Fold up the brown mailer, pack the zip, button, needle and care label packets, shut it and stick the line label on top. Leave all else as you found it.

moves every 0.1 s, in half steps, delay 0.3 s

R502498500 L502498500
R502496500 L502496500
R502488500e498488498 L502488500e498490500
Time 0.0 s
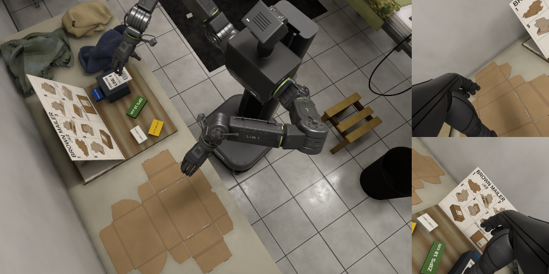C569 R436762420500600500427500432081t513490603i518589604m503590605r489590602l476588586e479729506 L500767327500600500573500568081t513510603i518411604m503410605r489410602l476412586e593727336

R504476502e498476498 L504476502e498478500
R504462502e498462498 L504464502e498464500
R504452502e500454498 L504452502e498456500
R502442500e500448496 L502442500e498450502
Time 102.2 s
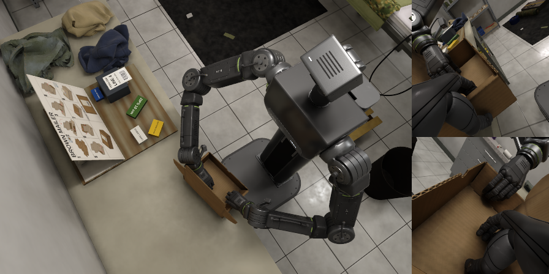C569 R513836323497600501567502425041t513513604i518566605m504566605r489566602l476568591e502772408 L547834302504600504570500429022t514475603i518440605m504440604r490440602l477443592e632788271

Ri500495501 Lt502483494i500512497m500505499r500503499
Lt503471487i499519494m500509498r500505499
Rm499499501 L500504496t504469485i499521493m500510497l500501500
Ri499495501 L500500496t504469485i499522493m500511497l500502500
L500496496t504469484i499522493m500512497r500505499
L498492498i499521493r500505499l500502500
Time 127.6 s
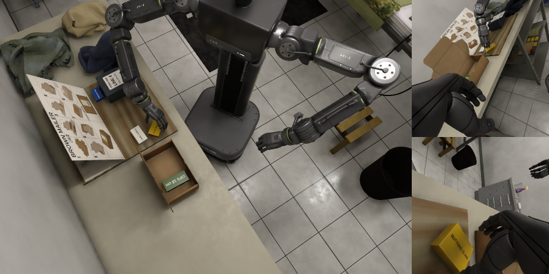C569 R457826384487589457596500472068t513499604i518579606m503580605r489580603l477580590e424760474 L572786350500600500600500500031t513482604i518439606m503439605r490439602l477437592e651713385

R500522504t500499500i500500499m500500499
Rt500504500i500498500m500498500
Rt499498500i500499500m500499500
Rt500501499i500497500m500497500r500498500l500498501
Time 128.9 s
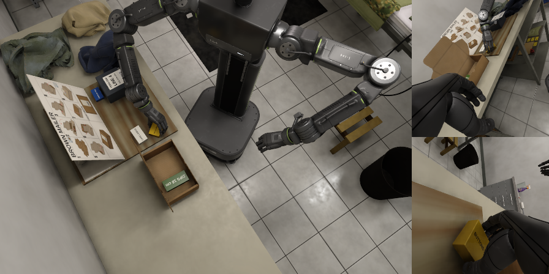C569 R457834384487589457596500472049t513509605i517571605m503569605r489570603l477568592e426763473 L572786350500600500600500500031t513482604i518439606m503439605r490439602l477437592e651713385

Ri500495500r500500499l500495500
Rl500495500
Ri501495500l500495500
Rt500505500i501498500m500499500r500499500l500504500
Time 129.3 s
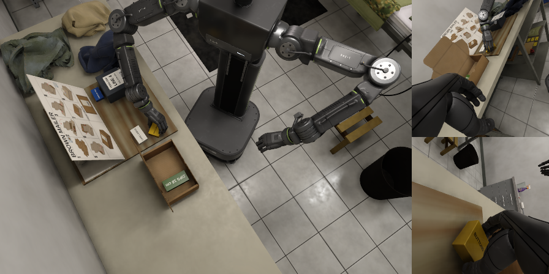C569 R457834384487589457596500472050t513507605i517568605m503570605r489566603l477563592e426763473 L572786350500600500600500500031t513482604i518439606m503439605r490439602l477437592e651713385

Rt500510500i500496500m500497500l500505500
R500500502t500514499i500494499m500496499
Ri500493499r500498500
Rt500513499i500491499m500496500l500499500
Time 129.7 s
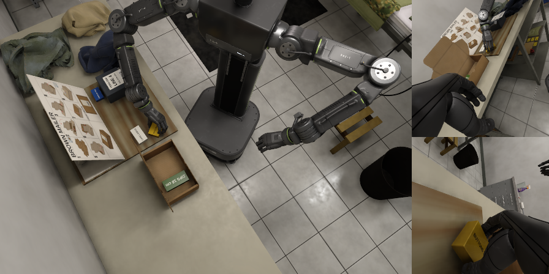C569 R457834384487589457596500472049t513507605i517567605m503569605r489567602l477561592e426763473 L572786349500600500600500500031t513482604i518439606m503439605r490439602l477437592e651713385

Rm500496500
hold
Ri500491499
hold
R500492502
R500458502
R500418500
R500394502
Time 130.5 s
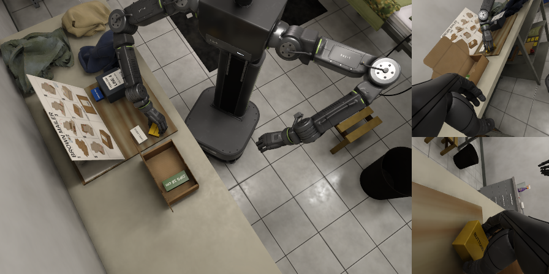C569 R457834384487589457596500472045t513509605i517567605m503567605r489567602l477563592e426763473 L572786350500600500600500500031t513482604i518439606m503439605r490439602l477437592e651713385

R502390498500502500500
R509408479500512500500
R517432451500526500500
R530452408500546500500
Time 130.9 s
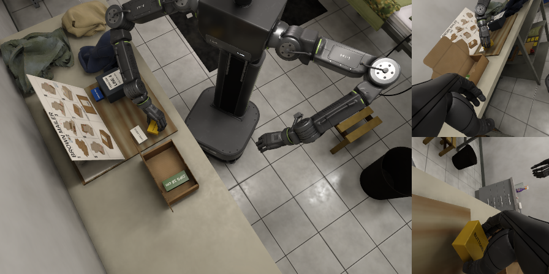C569 R457820384487589457596500472045t513509605i517567605m503567605r489567602l477563592e422756475 L572786350500600500600500500031t513482604i518439606m503439605r490439602l477437592e651713385

R540466374500560500500
R548482355498570500500
R550498353496572500500
R547512365496568500500
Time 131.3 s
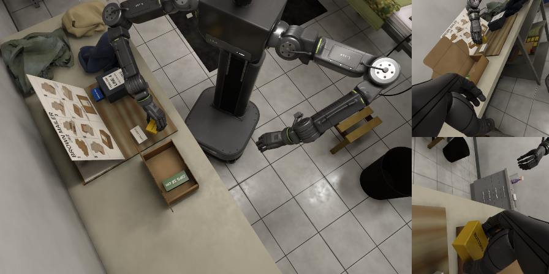C569 R460808373479589461589501454045t513509605i517567605m503567605r489567602l477563592e424759465 L572786350500600500600500500031t513482604i518439606m503439605r490439602l477437592e651713385

R540528384498558500500
R527550426498538500500
R514572467498520502500
R504594494
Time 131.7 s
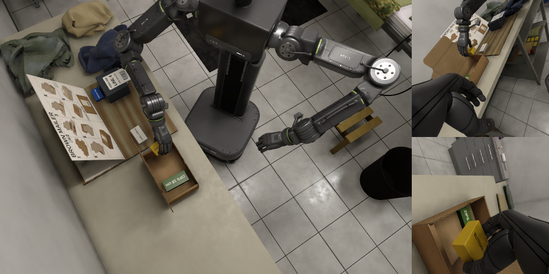C569 R467809347465589473562501422045t513509605i517567605m503567605r489567602l477563592e438771442 L572786349500600500600500500031t513482604i518439606m503439605r490439602l477437592e651713385

R500606504
R500594504
R502572504
R502550504
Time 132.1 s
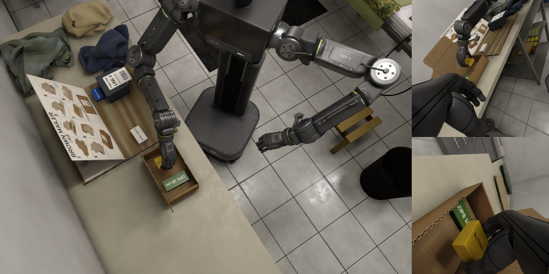C569 R470822340461589477551500414045t513509605i517567605m503567605r489567602l477563592e447777439 L572786349500600500600500500031t513482604i518439606m503439605r490439602l477437592e651712385

R500532504t500510499i500494499m500498499
Rt500503500i500498500m500499500r500499500
R500506504t500499500i500501500m500501500r500501500l500501500
Rt500499500i500501500m500502500r500502500l500502500
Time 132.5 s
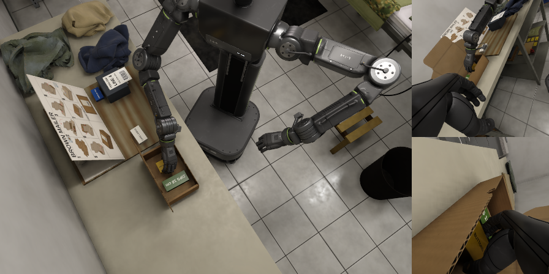C569 R470834340461589477551500414045t513509605i517567605m503567605r489567602l477563592e451780439 L572786349500600500600500500031t513482604i518439606m503439605r490439602l477437592e652713385

R500500504t500498500i500502500m500502500r500503500l500503500
Rt500498500i500503500m500503500r500503500l500503500
Rt500495500i500507500m500506500r500507500l500507500
Rt500496500m500506500l500511499
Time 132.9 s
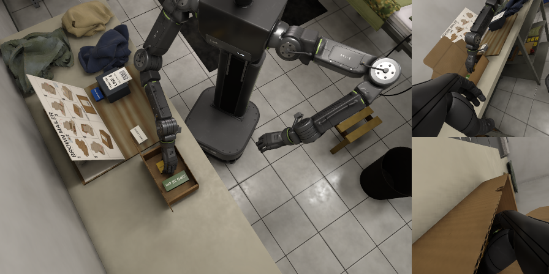C569 R470836340461589477552500414049t513507605i517568605m503569605r489568602l477564592e451780439 L572786349500600500600500500031t513482604i518439606m503439605r490439602l477437592e651713385

Rt499498500
hold
hold
hold
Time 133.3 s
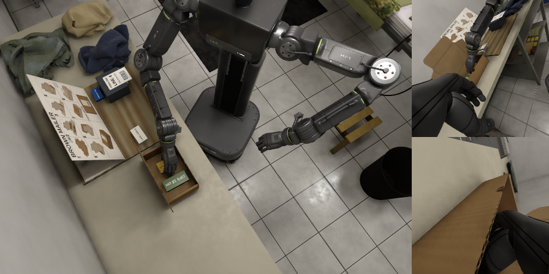C569 R470836340461589477552500414059t513503605i518575605m503575605r489575602l476575591e451780439 L572786349500600500600500500031t513482604i518439606m503439605r490439602l477437592e651713385

R500450502
R500404502
R500378502
R498382506t500497500i500503500m500503500r501504500l500503499e460462491
R491408519500500498500
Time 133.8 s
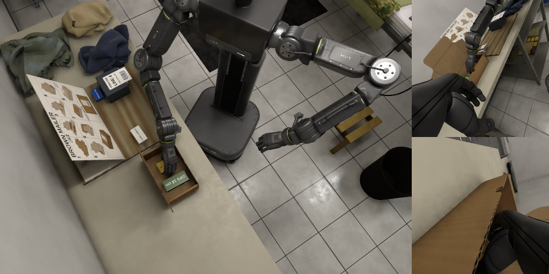C569 R470831340461589477552500414060t512503605i518575605m503575605r489575602l477577591e448779439 L572786349500600501600500500031t513482604i518439606m503439605r490439602l477437592e651713385

R481436541502500496500i500503500m500503500l500503499
R465460576505500492500t500495500i500505500m500505500r500505500l500504498
R449470609507498488500t500497500i500504500m500504500r500503500l500502499
R435476634509498485500t500493500i500506500m500507500r500507500l500505498
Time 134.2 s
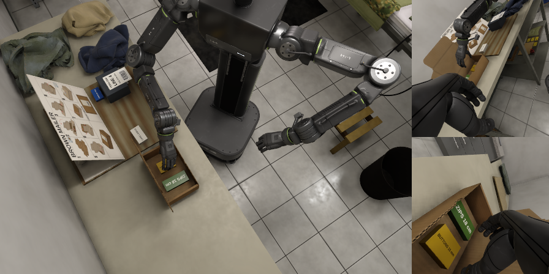C569 R469812342461589477552500414065t512500605i518578605m503578605r490578602l476579590e441773440 L572786349500600501600500500031t513482604i518439606m503439605r490439602l477437592e651713385

R426484645511498485500t500497500i500503500m500503500r500503500l500503499
R423490641511500485500t500495499i500505499m500505500r500505500l500504498
R421494629511500485500r500503500
R412498618511500485500l500502499
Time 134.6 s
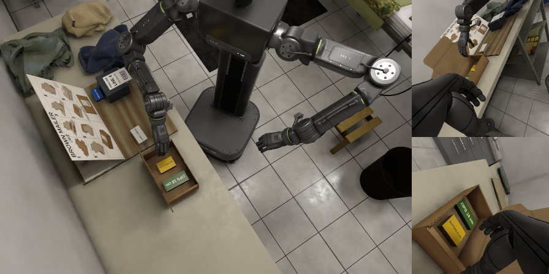C569 R460807361468592480552499415076t512495605i518584605m503584605r490584602l476584588e429767460 L572786349500600501600500500031t513482604i518439606m503439605r490439602l477437592e651713385

R398502614511498485500
R381504610511500485500
R367504607511500485500
R357506605511500485500
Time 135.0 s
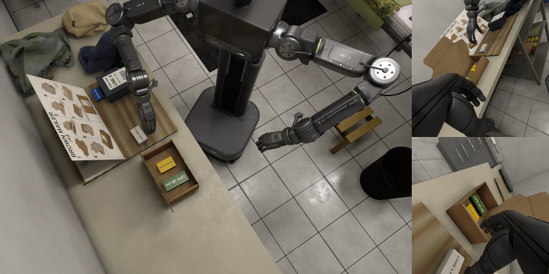C569 R444806387478597486553500415081t512491604i518588605m503587605r490588602l476586587e421752482 L572786350500600500600500500031t513482604i518439606m503439605r490439602l477437592e652713385

R355506601509500485500
R358508593509500485500
R362506585509500487500
R373508576509500487500
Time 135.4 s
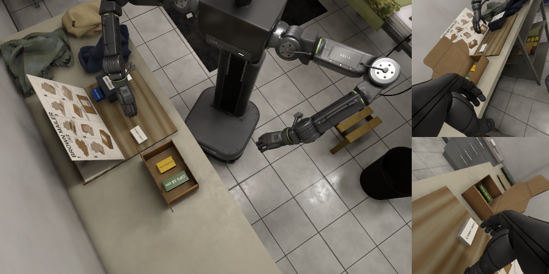C569 R423808404486599492554501416081t512491604i518588605m503587605r490588602l476587586e420737495 L572786350500600500600500500031t513482604i518439606m503439605r490439602l477437592e652713385

R385510569507500488500
R406514556507500490500
R427514545505500492500
R452516529
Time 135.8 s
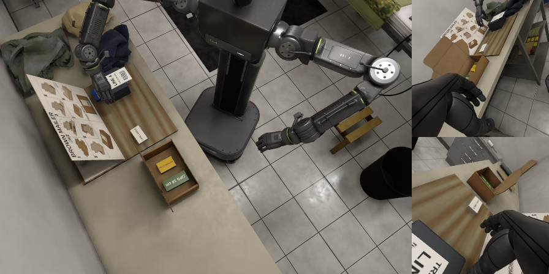C569 R399809419495600497554500416081t512491604i518588605m503587605r490588602l476587586e420737496 L572786350500600500600500500031t513482604i518439606m503439605r490439602l477437592e651713385

R473516516504500498500
R489520507
R498522504
R502516500
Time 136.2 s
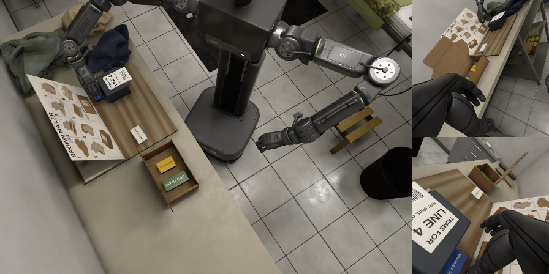C569 R386812426500600499554499416081t512491604i518588605m503587605r490588602l476587586e420742492 L572786350500600500600500500031t513482604i518439606m503439605r490439602l477437592e651713385

hold
hold
hold
hold
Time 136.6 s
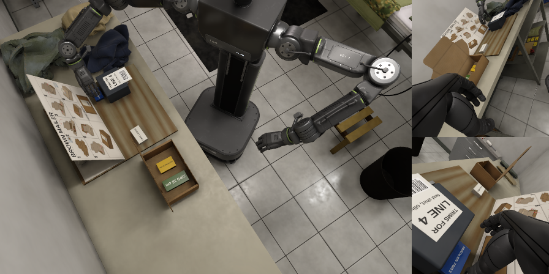C569 R385815427500600500554500416081t512491604i518588605m503587605r490588602l476587586e420744491 L572786350500600500600500500031t513482604i518439606m503439605r490439602l477437592e651713385

R502498502
hold
R504498502
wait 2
R502498500
hold
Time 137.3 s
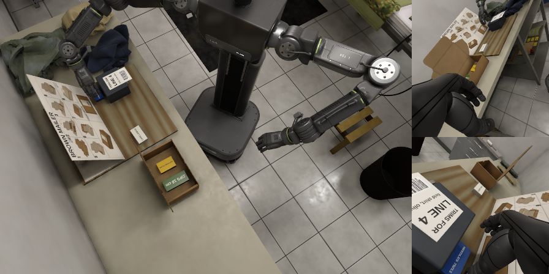C569 R385815427500600500554500416081t512491604i518588605m503587605r490588602l476587586e420744491 L572786350500600500600500500031t513482604i518439606m503439605r490439602l477437592e651713385

hold
R500520502m500501500r500501500
R498542502498502500500e501522480
R496558502
R496560500500504500500t500501501i500499501m500499500r500498500l500499501
R500558500
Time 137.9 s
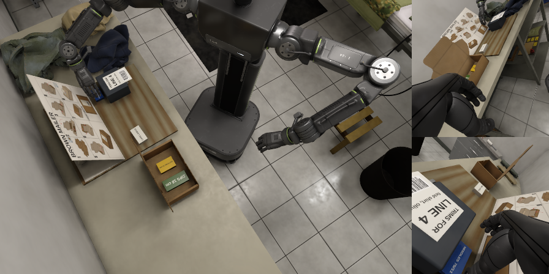C569 R385819427500600500553500415081t512491604i518588605m503588605r490588602l476587586e420746490 L572786350500600500600500500031t513482604i518439606m503439605r490439602l477437592e651713385

R502552502t500503501i500497501m500498500l500498501
R502542502m501500500r500498500
R502534502t500507502i500497501m500499500
R502520500t500499500i500502499
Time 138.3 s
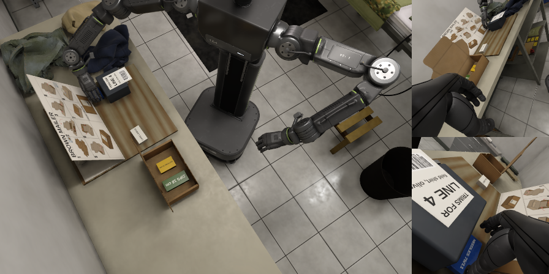C569 R384829426501600500552500415081t512492604i518585605m503587605r490587602l476585587e422752484 L572786350500600500600500500031t513482604i518439606m503439605r490439602l477437592e651713385

Rt500503501i500501500m500498500
Rt500507501i500499500m500497500
Rt500507501r500496500l500497502
Rt500509501i500497500m500497500r500495500
